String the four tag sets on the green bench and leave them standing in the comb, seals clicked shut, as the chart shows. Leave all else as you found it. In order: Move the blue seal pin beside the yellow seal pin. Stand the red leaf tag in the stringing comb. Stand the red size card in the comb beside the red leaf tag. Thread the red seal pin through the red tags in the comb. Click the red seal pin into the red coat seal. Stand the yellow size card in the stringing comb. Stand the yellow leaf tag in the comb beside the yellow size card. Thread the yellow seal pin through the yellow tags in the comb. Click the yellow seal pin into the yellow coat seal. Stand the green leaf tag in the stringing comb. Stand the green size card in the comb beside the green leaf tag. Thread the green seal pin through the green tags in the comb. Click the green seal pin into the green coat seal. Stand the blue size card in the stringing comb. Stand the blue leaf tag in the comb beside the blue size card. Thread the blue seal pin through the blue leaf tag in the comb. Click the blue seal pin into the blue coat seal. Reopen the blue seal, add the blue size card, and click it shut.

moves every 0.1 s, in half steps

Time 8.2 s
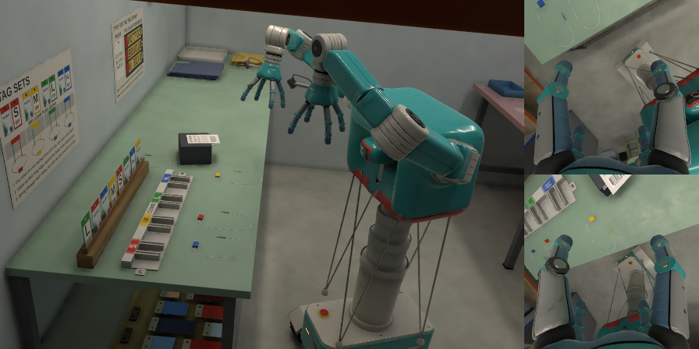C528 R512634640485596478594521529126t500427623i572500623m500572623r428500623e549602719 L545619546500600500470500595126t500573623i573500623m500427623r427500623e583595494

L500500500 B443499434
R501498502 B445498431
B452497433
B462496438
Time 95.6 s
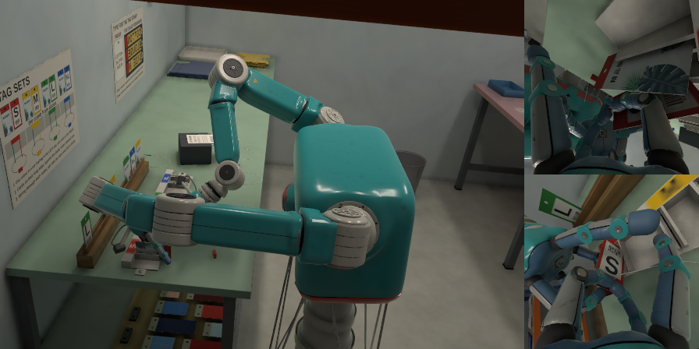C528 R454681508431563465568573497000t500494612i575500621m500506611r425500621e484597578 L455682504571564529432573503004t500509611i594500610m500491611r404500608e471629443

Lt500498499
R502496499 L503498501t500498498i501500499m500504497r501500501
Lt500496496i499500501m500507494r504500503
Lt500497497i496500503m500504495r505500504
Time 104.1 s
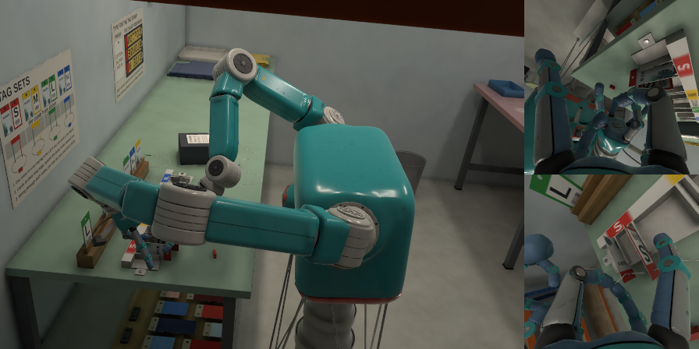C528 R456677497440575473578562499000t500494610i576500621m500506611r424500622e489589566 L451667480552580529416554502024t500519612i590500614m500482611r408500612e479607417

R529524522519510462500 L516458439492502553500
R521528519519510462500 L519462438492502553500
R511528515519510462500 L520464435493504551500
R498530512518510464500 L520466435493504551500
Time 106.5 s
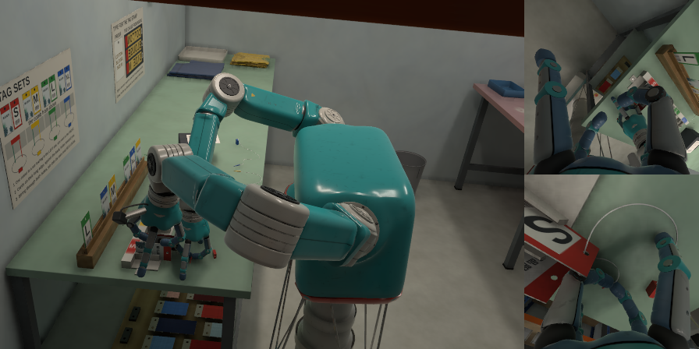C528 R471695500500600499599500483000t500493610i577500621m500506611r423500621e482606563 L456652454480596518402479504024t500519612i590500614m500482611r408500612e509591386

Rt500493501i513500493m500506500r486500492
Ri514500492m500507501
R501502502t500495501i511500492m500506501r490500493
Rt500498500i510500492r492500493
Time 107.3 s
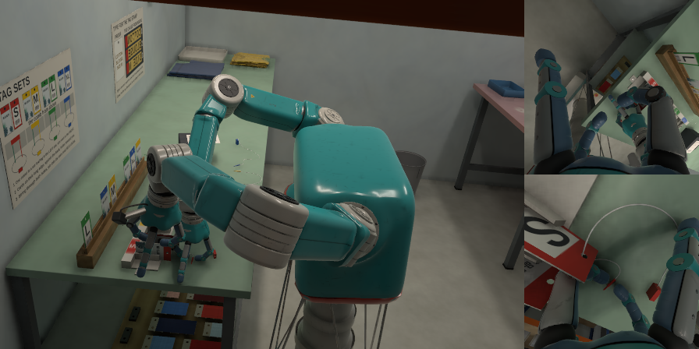C528 R471696501500600500599500483013t500486611i596500608m500513611r403500607e482607562 L456652454480596518402479504024t500519612i590500614m500482611r408500612e509591386

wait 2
R502500499
hold
R500500500
hold
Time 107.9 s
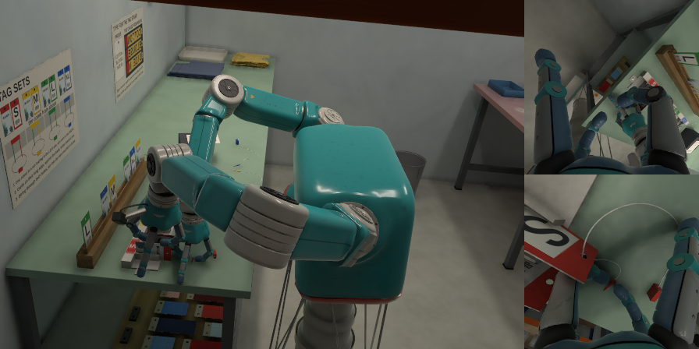C528 R471697500500600500599500483013t500486611i596500608m500513611r403500608e482607562 L456652454480596518402479504024t500519612i590500614m500482611r408500612e509591386

hold
R503498501
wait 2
R503498501
R504498500t500504500m500495500
R504496500t500505500
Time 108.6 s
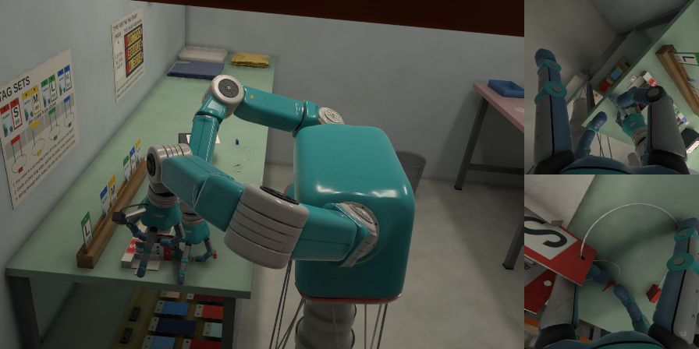C528 R471697501500600500599500483012t500487611i596500608m500513611r403500608e482607562 L456652454480596518402479504024t500519612i590500614m500482611r408500612e509591386

Rt500505500m500495500
Rt500505500m500494500
Rt500505500m500494500
Rt500505500
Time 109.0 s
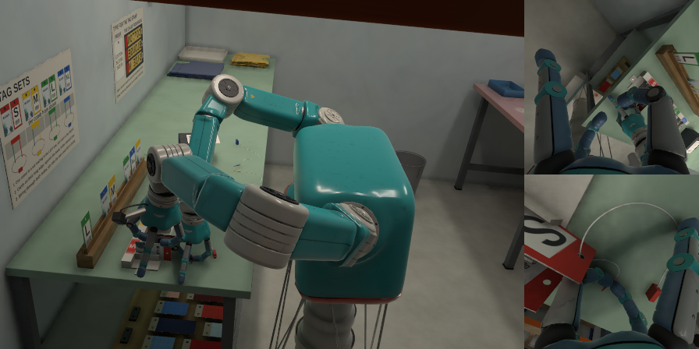C528 R471697501500600500599500483000t500493611i596500608m500507612r403500608e482607562 L456652454480596518402479504024t500519612i590500614m500482611r408500612e509591386

Rt500501498i499500501m500497497r501500501
Rt500503496i497500503m500494494r504500503
Ri495500504r505500504
Rt500505498i495500504m500493496r505500504
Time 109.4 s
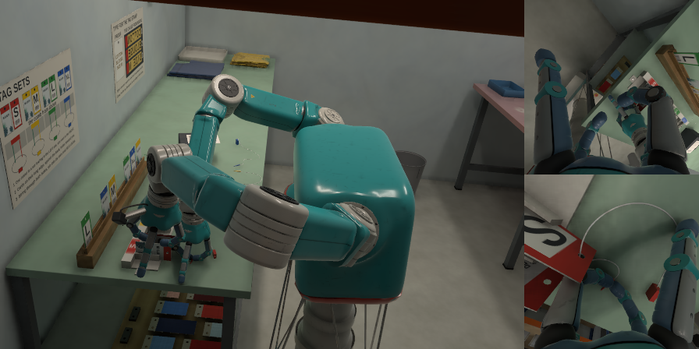C528 R471697501500600500599500483000t500494611i595500610m500506611r406500610e482607562 L456652454480596518402479504024t500519612i590500614m500482611r408500612e509591386

Rt500505497i495500504m500493495r505500504
Rt500506497i495500504m500492495r505500504
Rt500506496i495500504m500491493r505500504
R503498501i494500504m500490493r506500504
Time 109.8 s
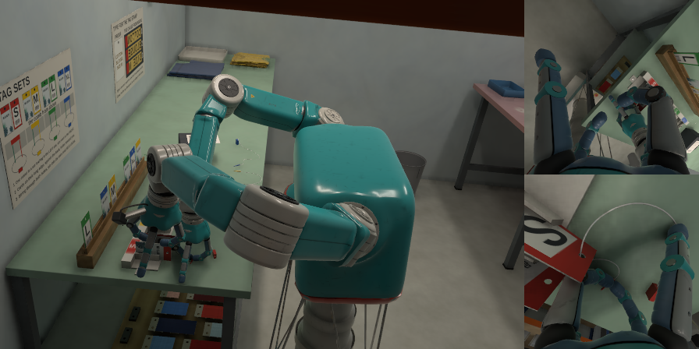C528 R471697501500600500599500483000t500494611i589500614m500506612r409500613e482607562 L456652454480596518402479504024t500519612i590500614m500482611r408500612e509591386

R503488501
R500478500501498502500
R487468501499494509500t500506495i495500503r506500504
R471464504498490516500i495500503r506500503
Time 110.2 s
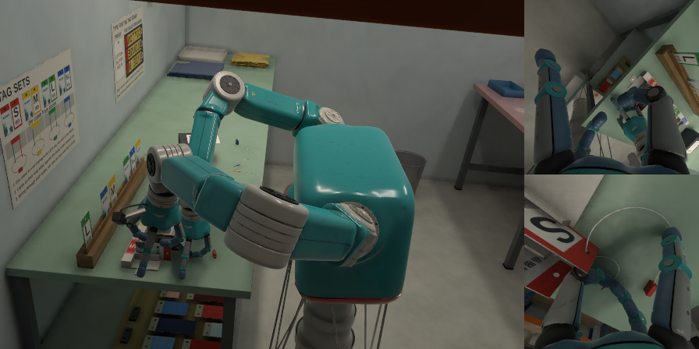C528 R471694501499600500599501484000t500494611i584500617m500506612r415500617e483604563 L456652454481596518402479504024t500519612i590500614m500482611r408500612e509591386

R448474511500486522500
R437486516501484523500i496500502r505500503
R457494512502488514500r505500503
hold
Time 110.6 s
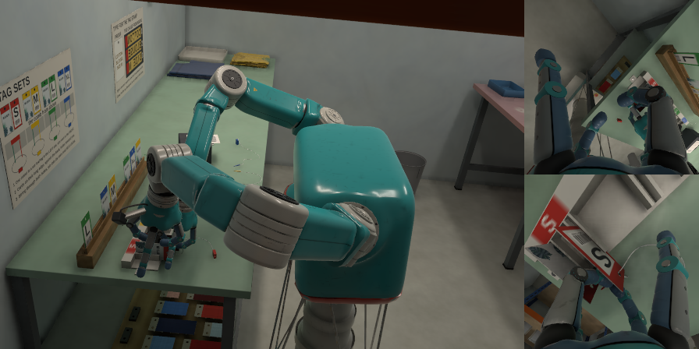C528 R459689503483599499598517495000t500494611i579500620m500506612r421500621e483601565 L456652454480596518402479504024t500519612i590500614m500482611r408500612e509591386

R500496500i498500501r503500501
hold
hold
hold
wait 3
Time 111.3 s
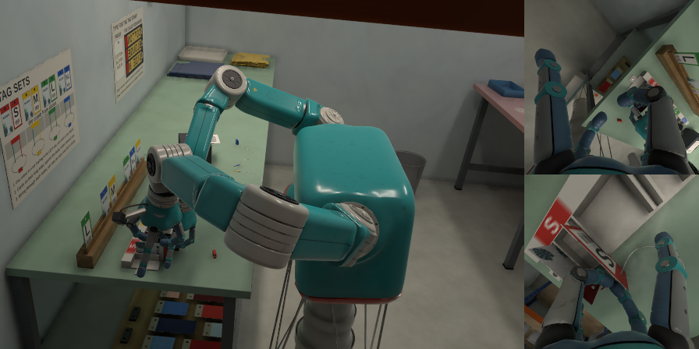C528 R458689503483599499598517496000t500494611i577500621m500506612r424500622e483601565 L456652454480596518402479504024t500519612i590500614m500482611r408500612e509591386

hold
hold
hold
hold
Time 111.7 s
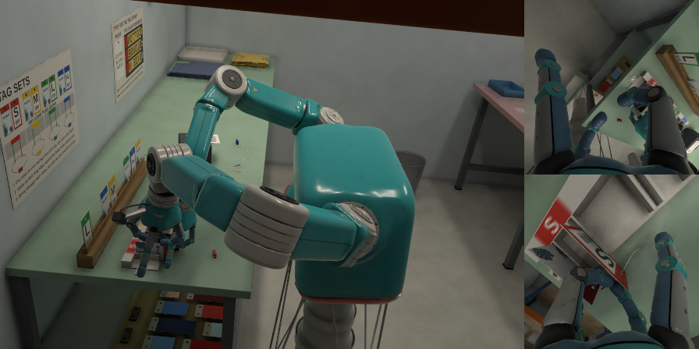C528 R458689503483599499598517496000t500494611i577500621m500506612r424500622e483601565 L456652454480596518402479504024t500519612i590500614m500482611r408500612e509591386

Ri499500500
R498498501t500509492m500486488r499500500
R494500500t500511491m500484486
R491500499i499500500r501500500
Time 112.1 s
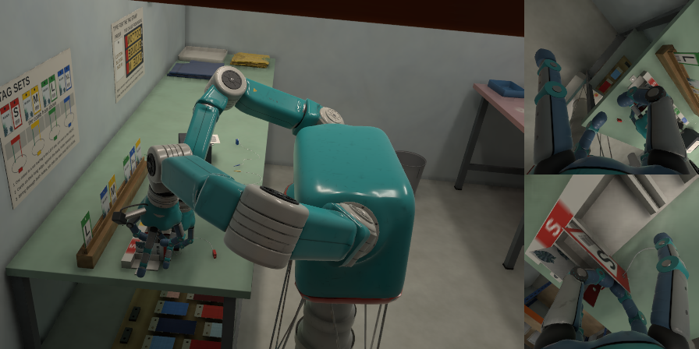C528 R457690503483599499598517496000t500494611i576500621m500506612r423500621e483602565 L456652454480596518402479504024t500519612i590500614m500482611r408500612e509591386

R490500498r501500500
R494498496m500483486
R500496494
R501496491
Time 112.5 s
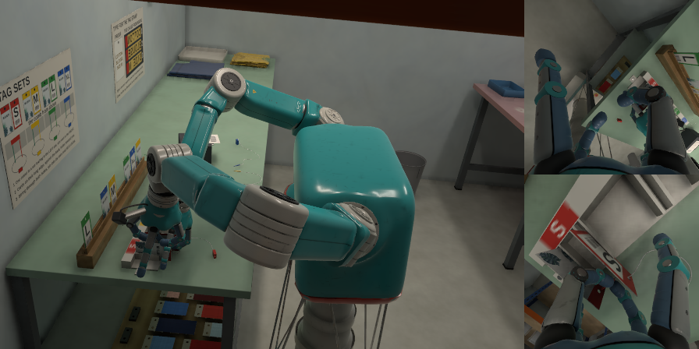C528 R456690503483599499598517496000t500494612i575500622m500506612r425500622e483603564 L456652454480596518402479504024t500519612i590500614m500482611r408500612e509591386

R502496488
R502498490
R501498491
R501496491
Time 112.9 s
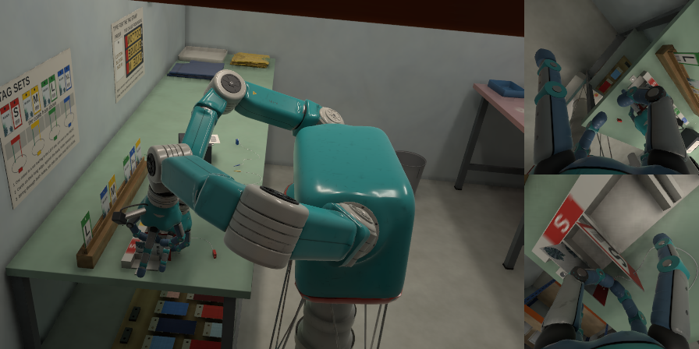C528 R456690500483599499598517496000t500494612i575500622m500506612r424500622e483604562 L456652454480596518402479504024t500519612i590500614m500482611r408500612e509591386

R501496493
R502498495
R502498495
R501496493
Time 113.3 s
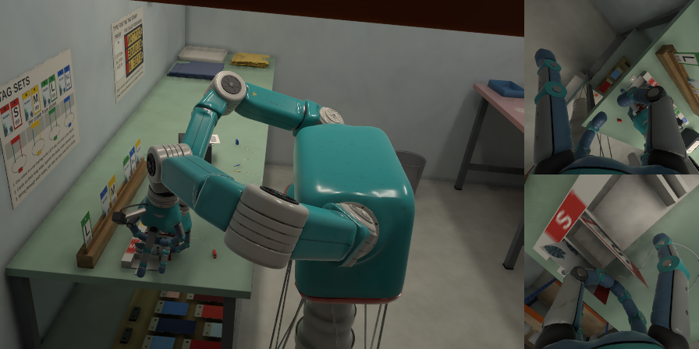C528 R456690499483599500598517496000t500494612i575500622m500506612r424500622e483604561 L456652454480596518402479504024t500519612i590500614m500482611r408500612e509591386

R501496491
R502498499
hold
hold
hold
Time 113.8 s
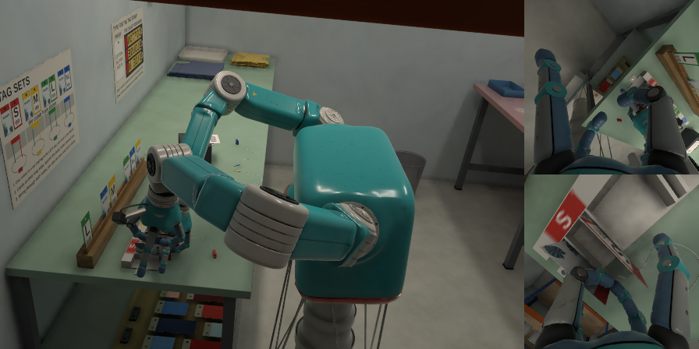C528 R456690499483599499598517496000t500494612i575500622m500506612r424500622e483604561 L456652454480596518402479504024t500519612i590500614m500482611r408500612e509591386

hold
hold
hold
R501496502
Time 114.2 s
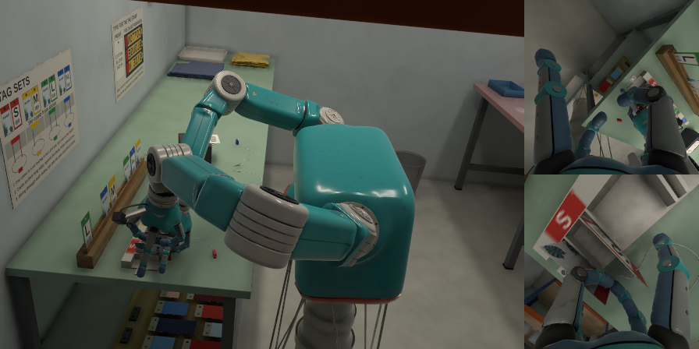C528 R456690499483599499598517496000t500494612i575500622m500506612r424500622e483604561 L456652454480596518402479504024t500519612i590500614m500482611r408500612e509591386

hold
R500496500
R500496500
R502496499
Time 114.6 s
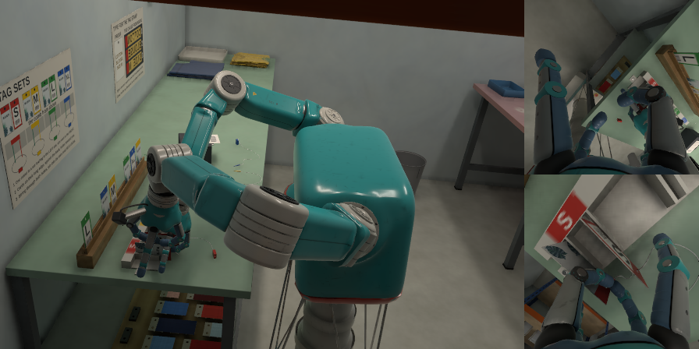C528 R456690499483599499598517496000t500494612i575500622m500506612r424500622e483604561 L456652454480596518402479504024t500519612i590500614m500482611r408500612e509591386

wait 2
R503498501
R503500501
hold
R500500500
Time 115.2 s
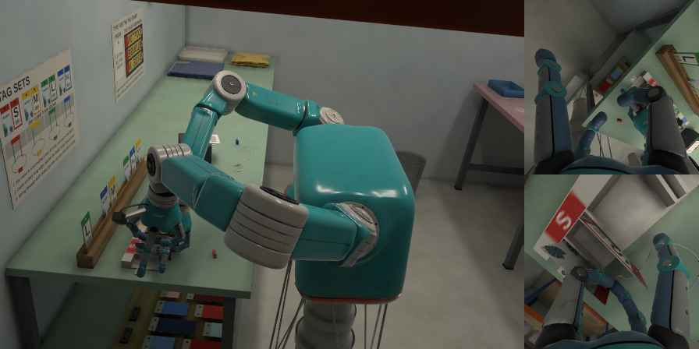C528 R456690499483599499598517496000t500494612i575500622m500506612r424500622e483604561 L456652454480596518402479504024t500519612i590500614m500482611r408500612e509591386

hold
R500496500
hold
R500494500
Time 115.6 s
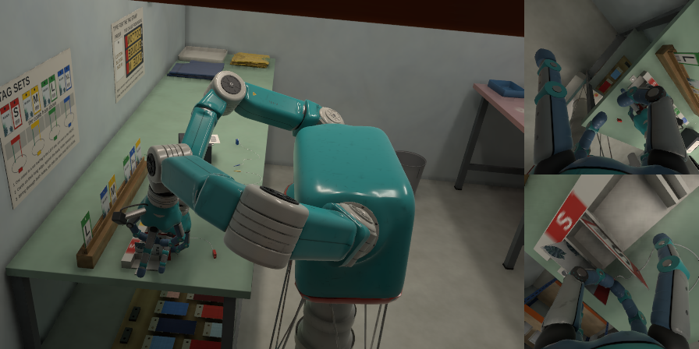C528 R456690499483599499598517496000t500494612i575500622m500506612r424500622e483604561 L456652454480596518402479504024t500519612i590500614m500482611r408500612e509591386

hold
R502494499
hold
hold
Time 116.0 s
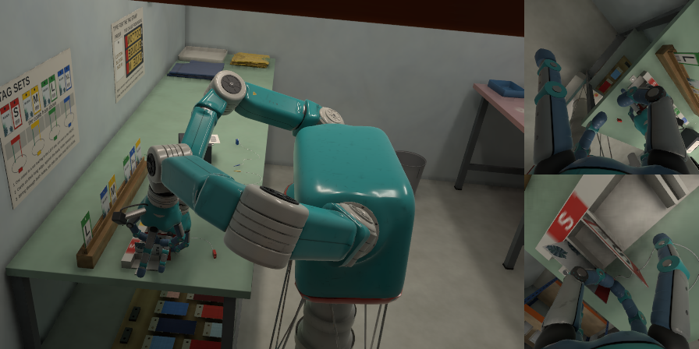C528 R456689499483599499598517496000t500494612i575500622m500506612r424500622e483604561 L456652454480596518402479504024t500519612i590500614m500482611r408500612e509591386

R504498500
R502500499
R501500497
R501498493
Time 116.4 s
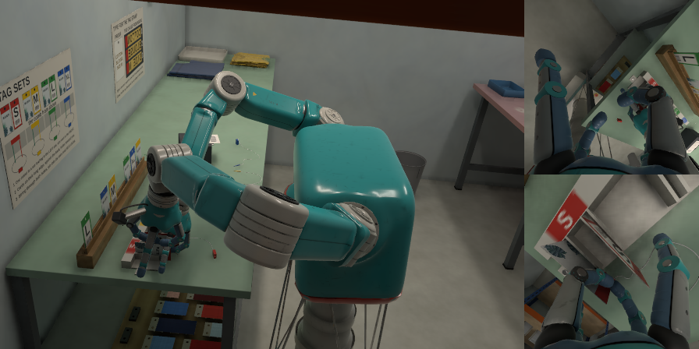C528 R456690499483599499598517496000t500494612i575500622m500506612r424500622e483604561 L456652454480596518402479504024t500519612i590500614m500482611r408500612e509591386

R501496491
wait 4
R502498499
hold
hold
hold
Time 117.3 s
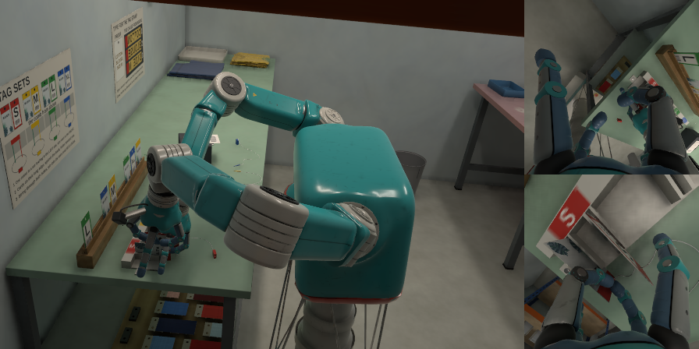C528 R456690498483599499598517496000t500494612i575500622m500506612r424500622e483605560 L456652454480596518402479504024t500519612i590500614m500482611r408500612e509591386

R502490499499500492500t500510491m500484486 L511506511496522502500
R502480499499500481500t500509492m500486488 L523518523494544502500
R500474500499498472500t500508493m500487489 L532526534493562505500
R497472499497498467500m500488490 L539530540492576506500
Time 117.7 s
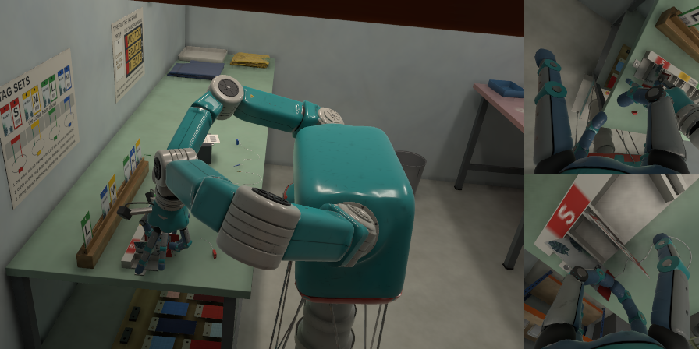C528 R456686497499600498600501496000t500494612i575500622m500506612r424500622e482608562 L461657459485597520411478540024t500519612i590500614m500482611r408500612e507592387

R496472500495498463500t500506494m500490492 L540534544490582507500e470506521
R491472499497498462500 L541534546489584505500e466504527
R485474500498498464500t500506495 L542534543489584505500e463506531
R482478499498498464500 L541534541490582507500e462510533
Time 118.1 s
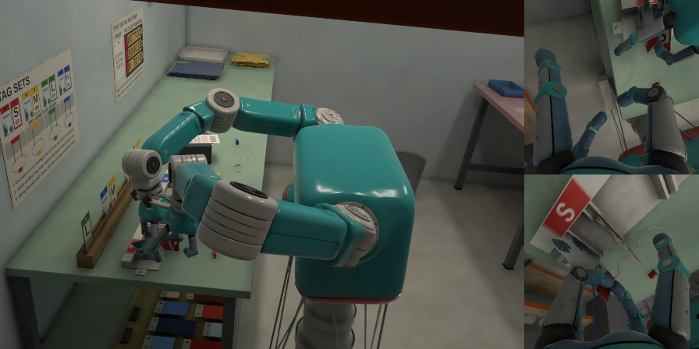C528 R453680497527596496596473498000t500494611i575500622m500506612r424500622e480616559 L470665469494598519455481587024t500519612i590500614m500482611r408500612e500594393

R483484501496498471500 L540534544492582506500e460510539
R487488501498500479500 L540534544491582504500
L541534546490584507500
R500496500499500498500 L543534545490584507500
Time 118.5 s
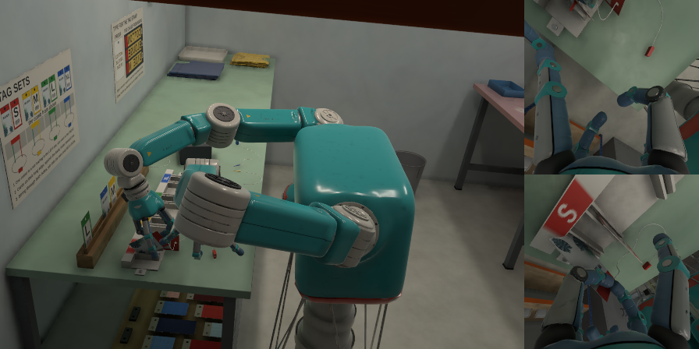C528 R451678497539592495592460499000t500494611i575500622m500506612r424500622e482623551 L479673479500599513517488598024t500519612i590500614m500482611r408500612e490596403

L541532546489582505500e458512565
L539532546489582505500e460510571
L537532547492582506500e464514574
L535532546492578506500e468516574
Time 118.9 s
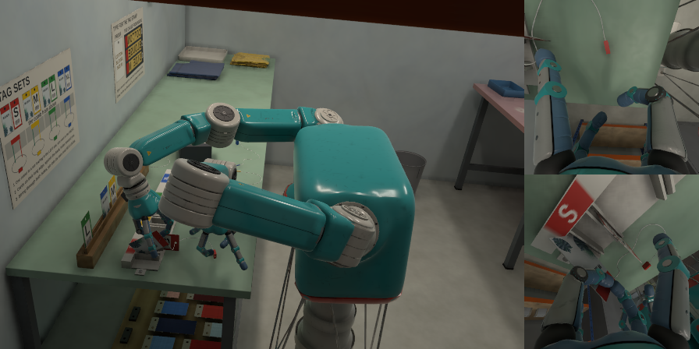C528 R451678497539592494592461499000t500494612i575500622m500506612r424500622e482623551 L487681489501600504572496569024t500519612i590500614m500482611r408500612e481599419

L527526538493564505500
L521516528494546502500
L513506514496524502500
hold
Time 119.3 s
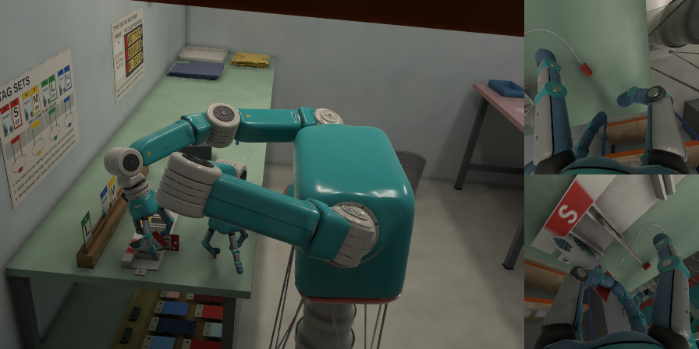C528 R451678498539592494592461499000t500494612i575500622m500506612r424500622e482623551 L491685494500600500589500546024t500519612i590500614m500482611r408500612e478602430

hold
hold
L502498499
hold
